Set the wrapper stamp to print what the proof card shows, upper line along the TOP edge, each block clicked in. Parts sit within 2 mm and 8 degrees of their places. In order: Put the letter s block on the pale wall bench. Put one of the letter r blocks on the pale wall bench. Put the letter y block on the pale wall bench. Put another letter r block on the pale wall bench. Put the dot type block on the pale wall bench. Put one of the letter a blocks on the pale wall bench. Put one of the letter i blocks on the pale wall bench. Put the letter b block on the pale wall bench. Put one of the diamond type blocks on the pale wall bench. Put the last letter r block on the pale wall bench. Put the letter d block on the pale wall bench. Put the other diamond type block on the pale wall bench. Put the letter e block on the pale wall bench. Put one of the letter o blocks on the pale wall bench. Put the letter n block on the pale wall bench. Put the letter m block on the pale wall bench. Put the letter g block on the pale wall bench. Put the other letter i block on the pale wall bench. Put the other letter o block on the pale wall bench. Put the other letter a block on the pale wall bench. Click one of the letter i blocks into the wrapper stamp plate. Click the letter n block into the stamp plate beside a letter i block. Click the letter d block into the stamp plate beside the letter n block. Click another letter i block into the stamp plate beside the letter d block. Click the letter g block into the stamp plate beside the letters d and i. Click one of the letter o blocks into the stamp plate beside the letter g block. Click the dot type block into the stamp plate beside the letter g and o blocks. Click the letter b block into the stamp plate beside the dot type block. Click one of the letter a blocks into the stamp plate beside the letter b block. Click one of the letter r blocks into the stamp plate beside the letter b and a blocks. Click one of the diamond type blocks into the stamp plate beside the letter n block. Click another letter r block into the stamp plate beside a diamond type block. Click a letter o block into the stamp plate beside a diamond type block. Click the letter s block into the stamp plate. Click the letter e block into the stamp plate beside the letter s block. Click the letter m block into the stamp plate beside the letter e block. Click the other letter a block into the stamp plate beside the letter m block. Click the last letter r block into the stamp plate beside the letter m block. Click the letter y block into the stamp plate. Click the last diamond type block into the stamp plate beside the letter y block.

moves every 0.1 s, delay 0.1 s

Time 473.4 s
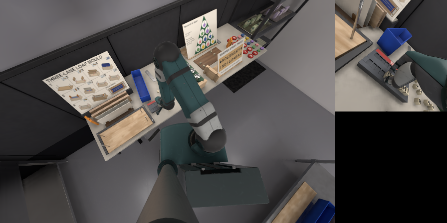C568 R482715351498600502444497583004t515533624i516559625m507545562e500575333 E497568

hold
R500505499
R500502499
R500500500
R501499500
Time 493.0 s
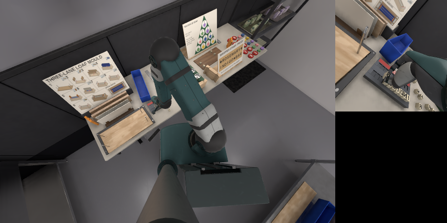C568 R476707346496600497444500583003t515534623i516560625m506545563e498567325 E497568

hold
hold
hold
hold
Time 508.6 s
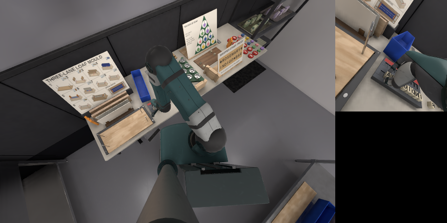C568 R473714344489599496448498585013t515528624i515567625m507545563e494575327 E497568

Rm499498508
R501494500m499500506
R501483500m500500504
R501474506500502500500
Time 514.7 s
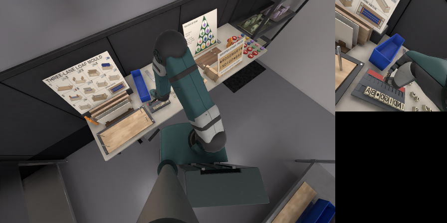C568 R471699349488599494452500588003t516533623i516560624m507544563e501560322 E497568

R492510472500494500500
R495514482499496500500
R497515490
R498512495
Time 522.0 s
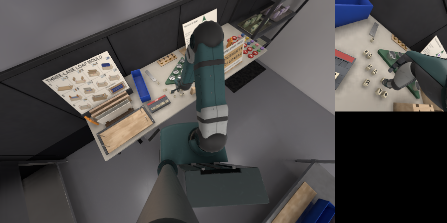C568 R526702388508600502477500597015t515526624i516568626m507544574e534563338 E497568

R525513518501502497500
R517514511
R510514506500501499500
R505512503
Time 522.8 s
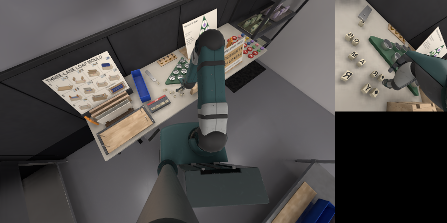C568 R533710393511599502479500598015t515526624i516568626m507544574e538572343 E497568

hold
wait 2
R501507500
R501513501
R501514501
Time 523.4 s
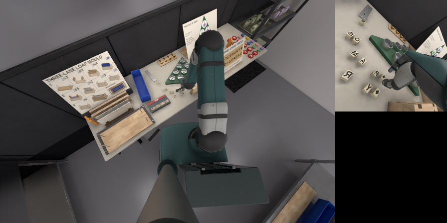C568 R533713393511599502479500598015t515526624i516568626m507544574e538574345 E497568

R500512501
R500509500
R500507499
hold
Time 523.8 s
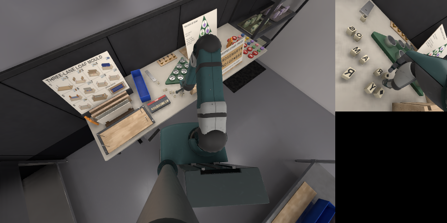C568 R533717393511599502479500598015t515526624i516568626m507544574e538578347 E497568

hold
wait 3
Rt500505500i500494500
hold
Rt500505500i500493500
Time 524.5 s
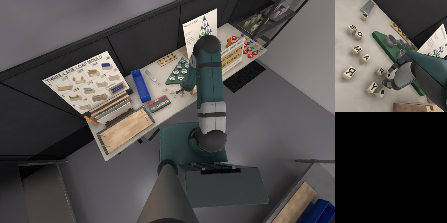C568 R533718393511599502479500598012t515528624i516565626m507544574e538579347 E497568

Rt499504500i500493500
Rt500504500i501493500
Rt500505499i501493498
Rt502518494i503482492m500500497
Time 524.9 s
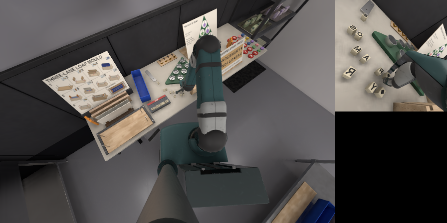C568 R533717393511599502479500598006t515530625i516560627m507544574e538578347 E497568

Rt503529488i505472486
R500495500t504532485i506470484m500500497
R500485500t504532486i506469485m500500497
R496476498500499500500i506469484m500500497
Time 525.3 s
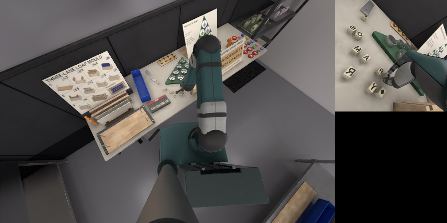C568 R533716393511599502479500598004t515532624i516559625m507544571e538576345 E497568

R489470493500498500500m500500497
R478471487500495500500m500500497
R466480481500492500500
R458488476500490500500m500500497
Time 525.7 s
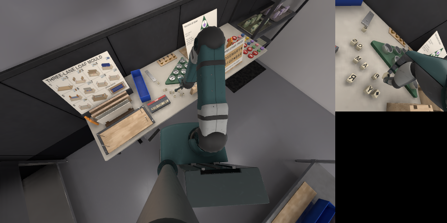C568 R524703388511599504471500596004t515532624i516559626m507544567e533565339 E497568

R456492475499489500500
R456494475499489500500m500500497
R456496475499489501500
R461498478500490501500
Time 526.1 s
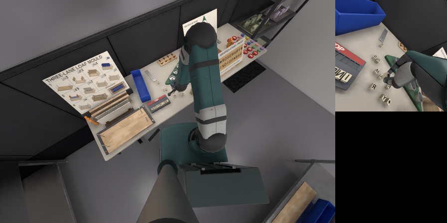C568 R508701378510599505458500591004t515532624i516559626m507544565e522561334 E497568

R468502482500492500500m500501498
R476507487500494500500
R484511491500496500500
R491512495
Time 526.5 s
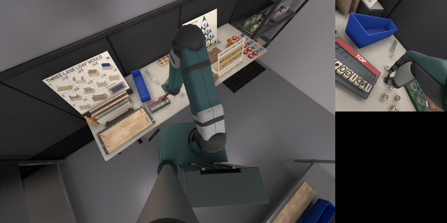C568 R496702371509599506448500585004t515532624i516559626m507545563e515563333 E497568

R496511498
R498508499500500500500
R499507499
R500504500500500500500
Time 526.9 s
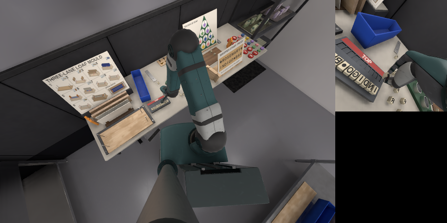C568 R495707370509599506446500584004t515532624i516559626m507545563e513567334 E497568

hold
R500500500
hold
hold
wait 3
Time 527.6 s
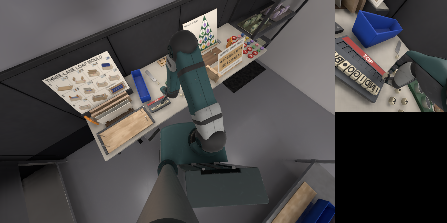C568 R495707370509599506447500584004t515532624i516559626m507545563e513567335 E497568

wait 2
R501503500501501501500
R501506500502502502500
R501509499
R500509500
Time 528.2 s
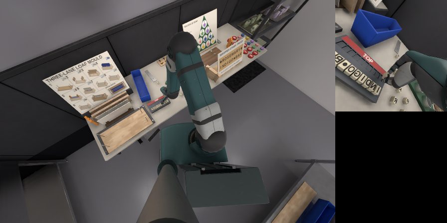C568 R495710370507599507448498585004t515532624i516559626m507545563e513570336 E497568

R500508500
R500506500
R500504500
R500503500
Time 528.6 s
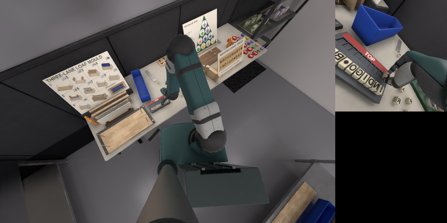C568 R495712371507599507448498585004t515532624i516559626m507545563e512573337 E497568

R500502499
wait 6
R500502500
R500503500
hold
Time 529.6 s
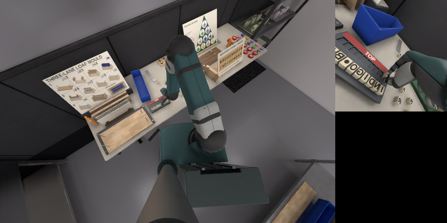C568 R495713371507599507448497585004t515532624i516559626m507545563e512573338 E497568

hold
hold
hold
hold
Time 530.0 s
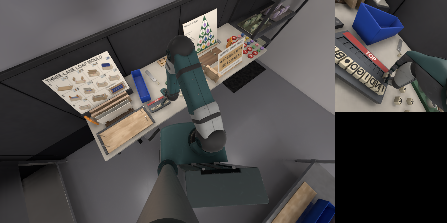C568 R495713370507599507448498585004t515532624i516559626m507545563e512573338 E497568

hold
R500502500
R500504500
R500507500
R500509500
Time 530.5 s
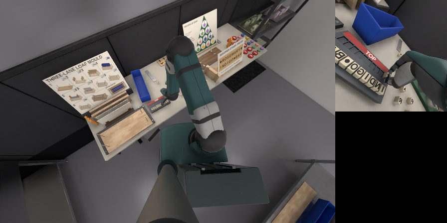C568 R494714371507599507448497585004t515533624i516559625m507545563e512574339 E497568

R500510500
R500510500
R500511500
hold
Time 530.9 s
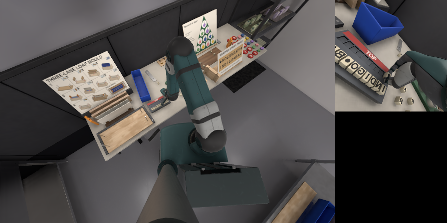C567 R494714371507599508448497585004t515532624i516558625m507545563e511575339 E497568

R500510500
R500507500
R500503500
R500501500
R500500500
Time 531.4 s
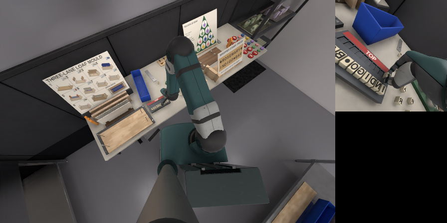C568 R495714370507599507448498585004t515532624i516558625m507545563e512574338 E497568

hold
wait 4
Rt501516495i503483494
Rt500499500i500499500
Rt500498500i500502500
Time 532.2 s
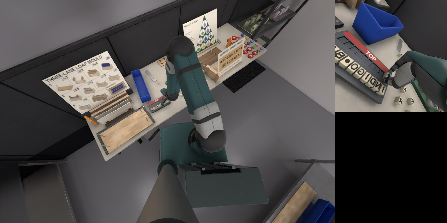C568 R495714370507599507448498585006t515532624i516559626m507545563e512574338 E497568

Rt500496500i499504500
Rt500493500i499509499m500500502
Rt500493500i499509499m500497504
Rt500497500i500506500m500499505
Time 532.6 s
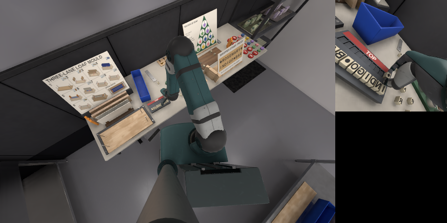C568 R495714370507599507448498585015t515525624i515567625m507545564e512574338 E497568

Ri500501500m499499508
R501494500
R501484500m500500506
R507478502500502500500m500500502
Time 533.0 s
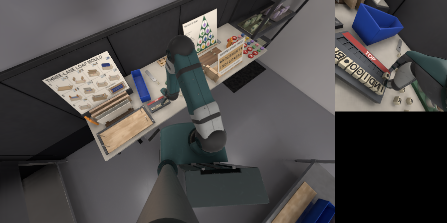C568 R495711370507599507448498585016t515525624i515569625m506543572e513571336 E497568

R520478505499506500500t500501500m500500502
R531485508499509500500
R536496509499510500500
R534504509499509500500
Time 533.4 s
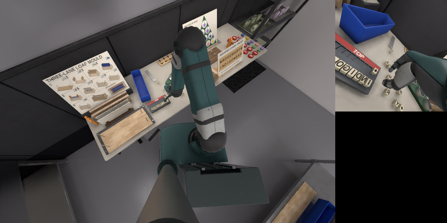C568 R508705374508600505460499592015t515526624i515569625m506543574e521565336 E497568

R528506508499507499500
R522507505499505499500
R515509503500504500500
R509509503
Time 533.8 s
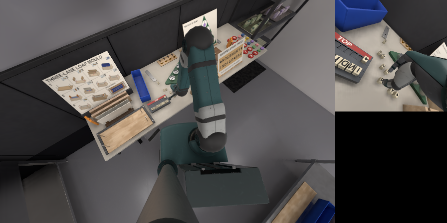C568 R516708376508600503466500594015t515526624i515569625m506543574e526567339 E497568

R504508502500501500500
R502505500
R501502500
hold
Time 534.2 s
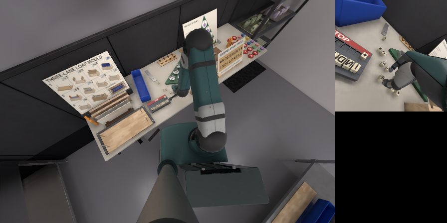C568 R516710376508600503467500594015t515526624i515569625m506543574e527570341 E497568

hold
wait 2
R500507499t500502500i500498500
R500514499t501507499i501493499m500500499
R500515500t500502500i500497500m500501500
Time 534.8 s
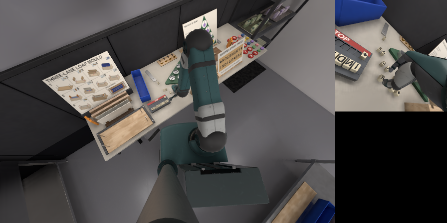C568 R516713376508600503467500594012t515528624i515567625m506543574e527573342 E497568

R500512500t500498500i500501500
R501509500m500500501
R501506500m500500501
R500503500
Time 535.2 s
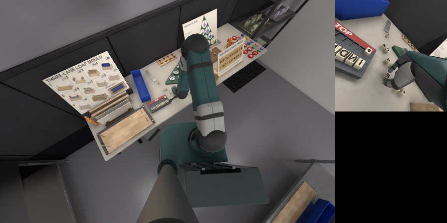C568 R516717376508600503467500594014t515526624i515567625m506544574e526577344 E497568

hold
R500500500
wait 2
Rt500505500i500496500
hold
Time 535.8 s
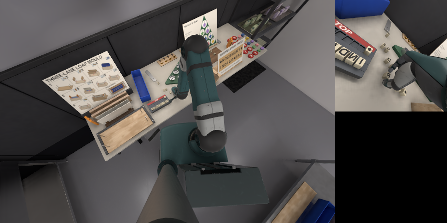C568 R516718376508600503467500594014t515526624i515567625m506544574e526577344 E497568

Ri500496500
Rt500504500i500496500
Ri500496500
Rt500503500i500496500
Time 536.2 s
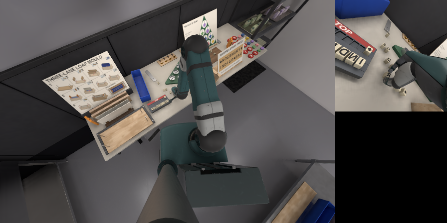C568 R516718376508600503467500594006t515531624i515562626m506544574e526577344 E497568

Rt500504499i500495499
Rt502516495i503484494m500500497
Rt503527489i505474488
Rt503530487i505471486m500500497
R500495500t503530486i505471486m500500497
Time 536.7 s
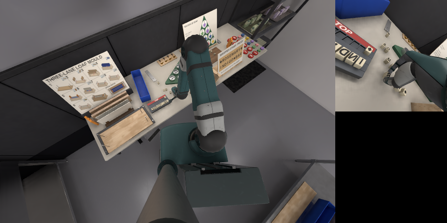C568 R516718376508600503467500594004t516533624i516560625m506544572e526577344 E497568

R500485500t503530487m500500497
R494475498500498500500m500500497
R484470495500496500500m500500497
R472473492500493500500
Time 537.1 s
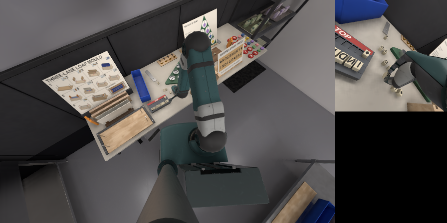C568 R513708375508600504464499593003t515534624i517560625m506544568e525568339 E497568

R461482488499490500500m500500497
R459489487499490501500
R463494489500492501500m500500497
R471499491500493501500
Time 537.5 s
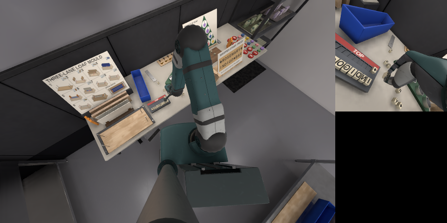C568 R498702370507600504452500588003t515534624i517560625m506544565e516563333 E497568

R479504494500495500500
R487508496t505529487m500501498
R493510498500499501500
R497509499
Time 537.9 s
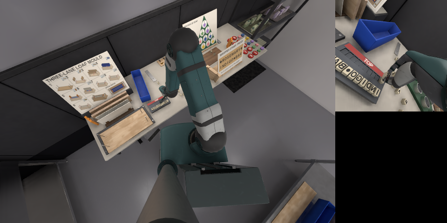C568 R492705368506600504447500585004t515534624i517560625m507545563e512565333 E497568

R499507499
R500505500
R500502500
hold
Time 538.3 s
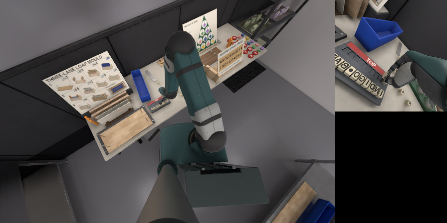C568 R491707368506600505447499585004t516534624i517560625m507545562e511567334 E497568

hold
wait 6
R501503499501501501500
R502506498502502502500
R502508499501502502500
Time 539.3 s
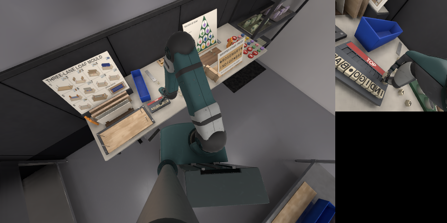C568 R491708368505600505448498585004t516534624i517560625m507545562e511569335 E497568

R501508500
R500508500
R500506500
R500504500
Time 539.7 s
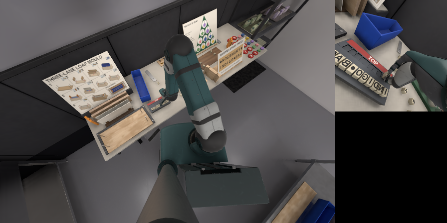C568 R492712368504600506449497586004t516534624i517560625m507545562e510572336 E497568

R500503500
R500502500
hold
hold
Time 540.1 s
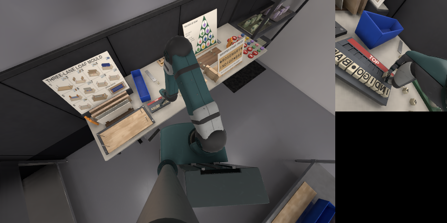C568 R492713368504600506449497586004t516534624i516560625m507545562e510573337 E497568

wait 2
R500501500
R500502500
R500504500
R500506500
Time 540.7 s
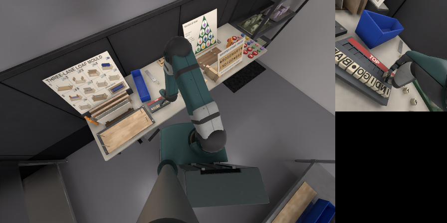C568 R492714368504600506449497586004t516534624i516560625m507545562e510574337 E497568

R500508500
R500509500
R500509499
R500510499
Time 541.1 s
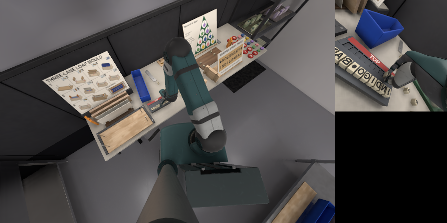C568 R491714368504600506449496586003t515534624i516560625m507545562e509575338 E497568

hold
R500509500
R500506500
R500502500
R500500499
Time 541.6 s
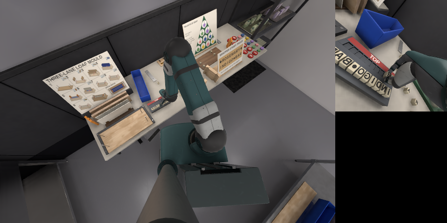C568 R491714368504600506449496586003t515534623i516560625m507545562e510574338 E497568

R500499499
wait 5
Rt501515495i502484494
Rt500499500i500499500
Rt500498500i500502500
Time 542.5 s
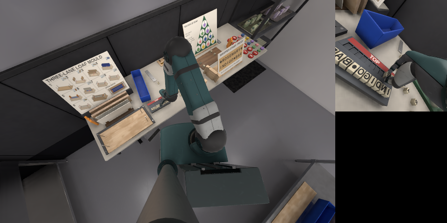C568 R492714368504600506449497586004t515534624i516561625m507545562e510574337 E497568

Rt500496500i500504500
Rt500493500i500506500m500500502
Ri499506500m500499507
Ri499503500m500499508
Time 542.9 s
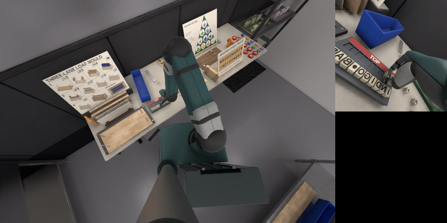C568 R492714368504600506449497586013t515528624i516567626m507545565e510574337 E497568

Rm500498508
R501495500t500497501m500500505
R501486500m500500503
R501479505m500500502
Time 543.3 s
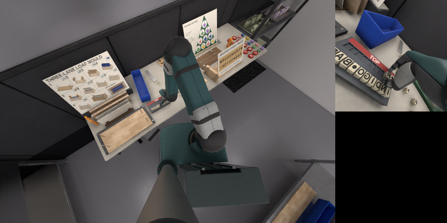C568 R492712368504600506449497586015t515526624i515569626m507543572e511571336 E497568

R503475514500502500500t501500500m500500502
R506481525499504500500t500501500
R508493537498505499500
R509502541498505499500
